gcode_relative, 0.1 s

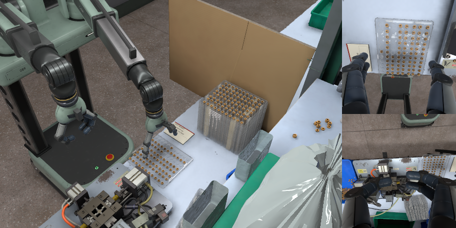R 592 -282 272, 0 0 -100, 0 100 0, 26, tips 0 -22 129, 12 21 131, -12 21 130. L 691 -33 91, 8 2 -100, -1 -100 -2, 126, tips 0 75 145, 12 -74 147, -12 -74 147. Camera 1249 -599 1034, -47 53 -71, 75 66 -1

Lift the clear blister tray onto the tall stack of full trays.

T1 G91 G1 X0.0 Y0.0 Z0.0 A0.0 B0.0 C0.0 S26.9
T2 G91 G1 X1.0 Y-1.3 Z-12.7
